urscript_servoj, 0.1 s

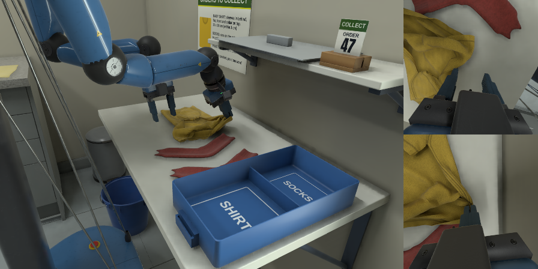R joints -15 11 80 -2 -64 -77, 589 -93 891, 45 8 -89, 89 1 45, 2. L joints -37 -3 101 0 -88 -51, 381 -13 894, 14 -11 -98, -99 -5 -13, 55. Torso joints 806. Base. Camera 73 -860 1257, 43 79 -44, 88 -47 1
servoj([-0.2533, 0.1877, 1.4012, -0.0431, -1.1191, -1.3410]) # right
rq_move(249) # right
servoj([-0.6470, -0.0491, 1.7612, 0.0034, -1.5344, -0.8854]) # left
rq_move(105) # left
set_torso([0.806])
set_base([0.000, 0.000, 0.0000])

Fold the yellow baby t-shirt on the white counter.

servoj([-0.2535, 0.1879, 1.4006, -0.0435, -1.1181, -1.3406]) # right
rq_move(255) # right
servoj([-0.5914, -0.0324, 1.7527, 0.0159, -1.5783, -0.9572]) # left
rq_move(92) # left
set_base([0.000, 0.000, -0.0002])
